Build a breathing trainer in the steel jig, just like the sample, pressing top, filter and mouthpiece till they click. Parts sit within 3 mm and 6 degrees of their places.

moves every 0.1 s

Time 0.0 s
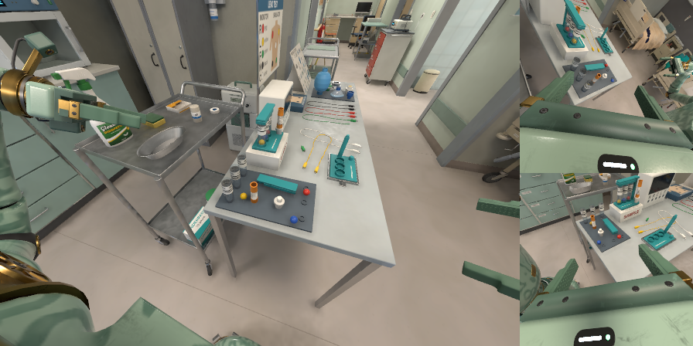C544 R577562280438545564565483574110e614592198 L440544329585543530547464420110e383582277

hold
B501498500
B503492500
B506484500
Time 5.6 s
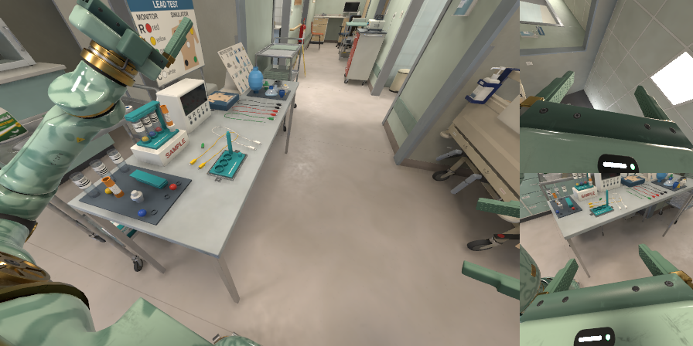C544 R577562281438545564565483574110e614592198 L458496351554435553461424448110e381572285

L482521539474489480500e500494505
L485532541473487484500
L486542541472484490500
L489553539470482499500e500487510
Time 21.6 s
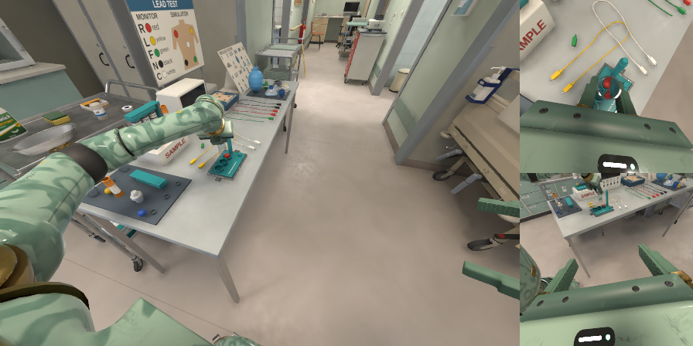C544 R576562280438545564565483574110e614592198 L463595390493578562599500511031e407561315

L506511501
hold
hold
L499500499
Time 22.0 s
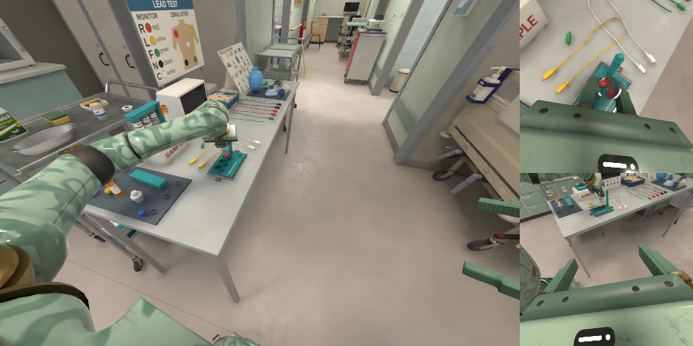C544 R576562280438545564565483574110e614592198 L464598390494578563599500510031e408563315

hold
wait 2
L500500502
L500501504
L500501505
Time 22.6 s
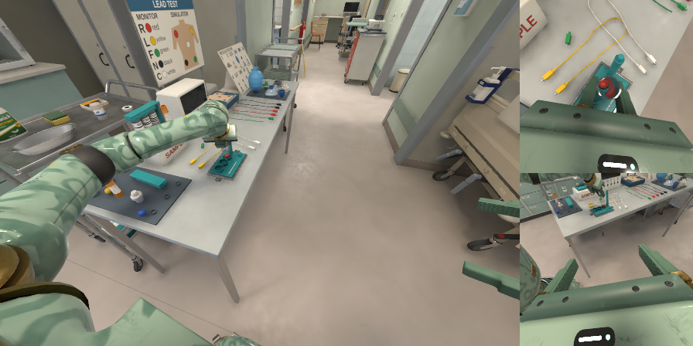C544 R576562280438545564565483574110e614592198 L464599391494578563599500510031e408563315

L500501505
L500501505
L500503503
L500505501
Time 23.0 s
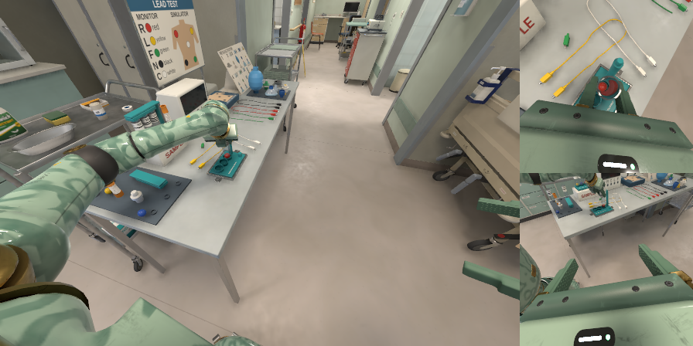C544 R576562280438545564565483574110e614592198 L464600393494578563599500510031e409563316

L499505500
L499505501
L500504501
L500503499
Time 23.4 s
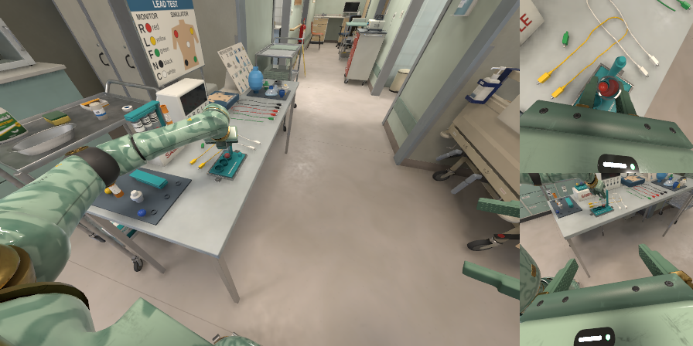C544 R576562280438545564565483574110e614592198 L464602394494578563599500510031e410564316

L500501498
L500500497
L500500497
L500501498
